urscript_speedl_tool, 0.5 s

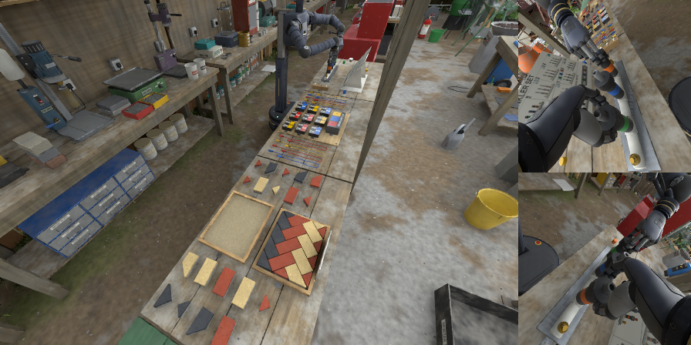R 657 795 2254, 0 100 -1, 29 1 96, 47, tips 15 15 124, 24 77 125, 6 78 125, -11 43 56, -22 42 51. L 756 796 2450, 0 100 0, 22 0 97, 47, tips 16 -15 124, 24 -77 125, 6 -77 125, -10 -40 59, -21 -40 54. Base. Camera 959, -4 72 69, 100 5 0

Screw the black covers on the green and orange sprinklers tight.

speedl(in_tool([0.001, 0.001, 0.001, 0.01, 0.00, 1.76]), a=5) # right
rq_move(169) # right
set_thumb([0.000, 0.000, 0.000]) # right
set_index([0.000, 0.000, 0.000]) # right
set_middle([0.000, 0.000, 0.000]) # right
set_ring([0.000, 0.000, 0.000]) # right
set_little([0.000, 0.000, 0.000]) # right
speedl(in_tool([0.001, -0.001, 0.003, 0.00, -0.01, 1.76]), a=5) # left
rq_move(169) # left
set_thumb([0.000, 0.000, 0.000]) # left
set_index([0.000, 0.000, 0.000]) # left
set_middle([0.000, 0.000, 0.000]) # left
set_ring([0.000, -0.002, -0.003]) # left
set_little([-0.001, -0.004, -0.007]) # left
set_base([0.000, 0.000, 0.000])
